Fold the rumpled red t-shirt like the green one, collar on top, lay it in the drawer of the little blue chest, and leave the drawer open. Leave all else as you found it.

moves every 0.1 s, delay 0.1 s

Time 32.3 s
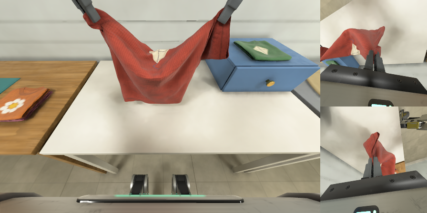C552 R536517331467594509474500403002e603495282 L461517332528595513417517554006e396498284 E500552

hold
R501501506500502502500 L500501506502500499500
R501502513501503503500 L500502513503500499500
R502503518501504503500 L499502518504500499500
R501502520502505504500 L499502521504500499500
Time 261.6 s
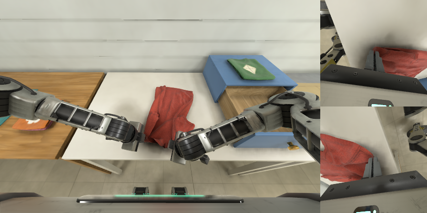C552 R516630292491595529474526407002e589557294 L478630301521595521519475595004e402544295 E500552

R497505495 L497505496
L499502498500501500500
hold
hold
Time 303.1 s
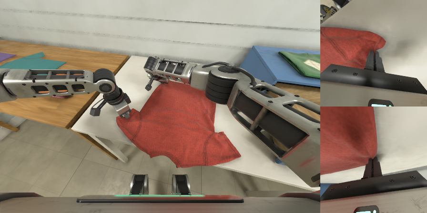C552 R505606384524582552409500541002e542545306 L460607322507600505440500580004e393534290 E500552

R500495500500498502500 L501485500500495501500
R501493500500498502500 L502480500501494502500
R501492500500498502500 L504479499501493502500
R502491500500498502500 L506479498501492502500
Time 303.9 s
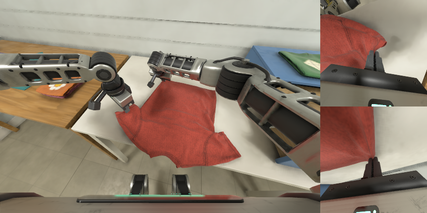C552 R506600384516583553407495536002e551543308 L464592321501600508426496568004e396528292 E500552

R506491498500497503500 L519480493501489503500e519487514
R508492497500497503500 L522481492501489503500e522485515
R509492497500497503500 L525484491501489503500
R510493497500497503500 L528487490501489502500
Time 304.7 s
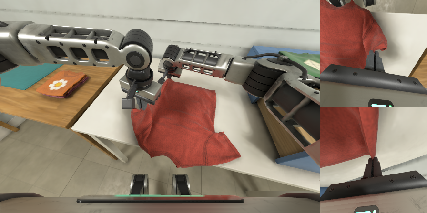C552 R514594381503583555405485527002e569541307 L485578313490599509409488540004e418520305 E500552

R513501495500497504500e523498494 L533501488501488502500
R513503496500497504500 L533505488501488503500
R512503496501497503500 L532508488501488503500
R511505496501497503500 L530511489501489502500e537503502
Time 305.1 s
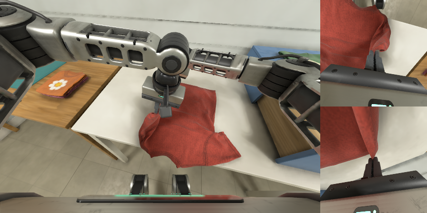C552 R520594380496583556405480523002e578540304 L500579308485598509404483523004e437519309 E500552

R511506497500496503500 L527513490501489502500e534504500
R510507497500496503500 L525516491501489502500e534506498
R508508497500497503500 L522518492501490502500e531510497
R507508498500497503500 L519519493501490502500
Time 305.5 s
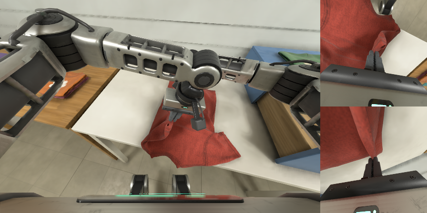C552 R525597378489582556405476517002e585542301 L512585303479598507402479506004e453521309 E500552

R507508498500498503500 L516520494501490502500
R505509498501498503500 L513521495501491502500
R504509499501497503500 L511522496501492502500
R503508499500497502500 L508521497501492501500
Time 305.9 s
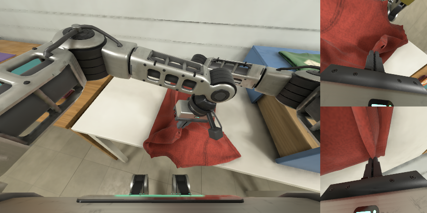C552 R527600377484581556405472514002e589544299 L519593300475597505403475492004e463527307 E500552

R503507500500498502500 L506520498501492501500
R502507500500498502500 L504518499501494501500
R502506499500499502500 L502516499501495501500
R501503500 L501510499500497501500
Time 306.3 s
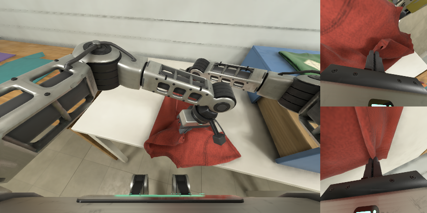C552 R528603377479581555406468510002e591546297 L522602299472596503406473481004e468532306 E500552

R500501500
hold
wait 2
R500500500500499500500
hold
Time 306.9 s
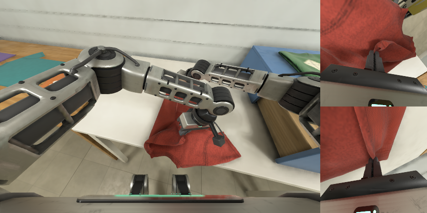C552 R529604377478580555406467510002e592547297 L522605299471596503406473479004e469534305 E500552

L500500501500499500500
hold
R503501499 L500500500
R505501498500501499500 L500501499500500499500
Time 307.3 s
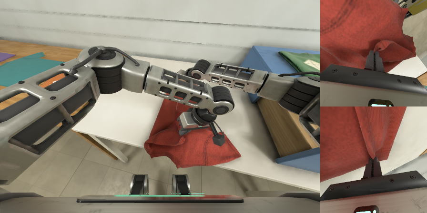C552 R529604377478580555406467509002e592547297 L522604299471596502406473478004e469534305 E500552

R507501498
R508501498499501499500 L500501500501500499500
R509501497499501498500 L500501500501500498500
R508500497499501497510 L500501500501500497510
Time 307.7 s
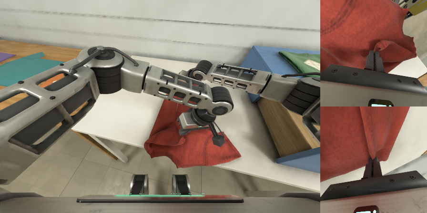C552 R532604376479581555406469511002e593547296 L522605299473596503406474478004e468534306 E500552

R507500498499503495509 L502500499501501495508
R506500498498505493510 L503500497501501492509
R505500498497505491500 L504500496502501491500
R505500499497505490500 L504500495502501492500e490496503
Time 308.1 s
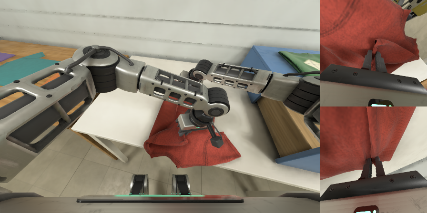C552 R535605375488583554404476515023e593546296 L523605298480598505404482478023e464534307 E500552

R507500498498505493500 L506500493501500495500
R509500497499503496500e500495501 L507500492
R511500496499502497500 L509500491500500499500
R511500496499501497500 L508501491500500499503
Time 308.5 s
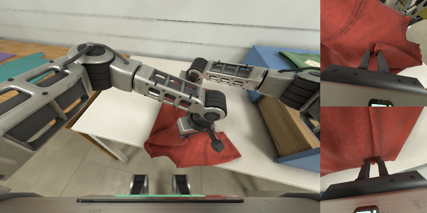C552 R538605374500585552403487522022e591544298 L526605296488599506403490479022e464533307 E500552

R510501496499501498500 L507501492
R509499496499502498504 L507499493500501499500
R507493496499502498500 L503492497500502499500
R504485497499502498500 L499484500500504499503
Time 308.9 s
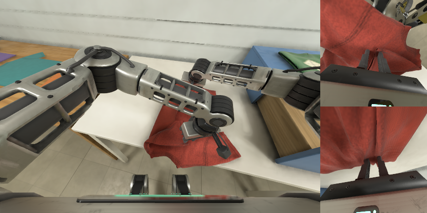C552 R542605372504586551404491525026e593543297 L529605292490599507403491479025e466534306 E500552

R503478497500502498500 L498477501500505498500
R502475497500502498504 L498474501501505498500
R502477498499502498500 L498476501501505499500
R501481498499501498500 L498481501500504499500
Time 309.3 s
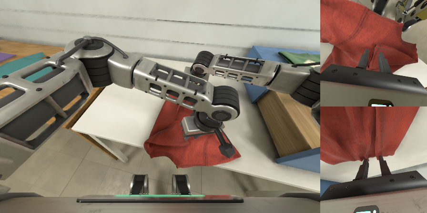C552 R544596370509586550404494527030e594539297 L528596292493599508401494486028e464529307 E500552

R500489499 L499489501
Re500494501 L499496501500501500503
L500500500
hold
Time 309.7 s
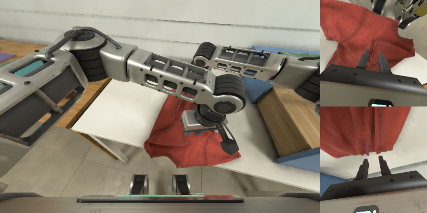C552 R544591370511586549404496528030e594536298 L528591293494599508401495490032e462527308 E500552

R500500500
hold
hold
R495503505500501499497
R489506510500503499496
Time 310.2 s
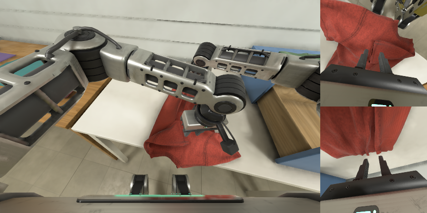C552 R544591370511586549404496529030e594536298 L528591293494599508401495490031e462527308 E500552

R484509513499503498500
R483510514499503498500
R484511513499503498500
R486511511500502498500
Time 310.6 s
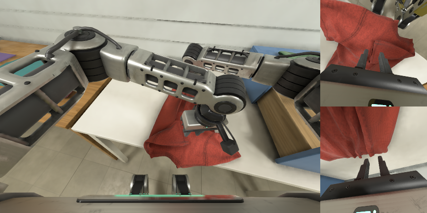C552 R537595376515587547406499533026e584538302 L528591293494599508401495490031e463527308 E500552

R491512507500501499500
R496514503500501500497
R498515501
R498515500
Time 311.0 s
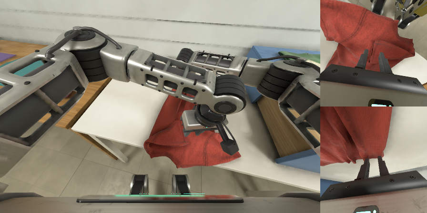C552 R534601379517587547406500535023e577541305 L528591293494599508401495490031e462527308 E500552

R498512500
R497510501
R495506502
R493502502
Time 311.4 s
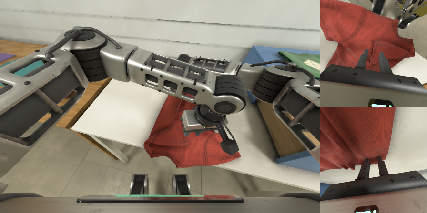C552 R533606379517587547406500535023e575544305 L528591293494599508401495490031e462527308 E500552

R491500502
R490500503
R489500503
R490501503
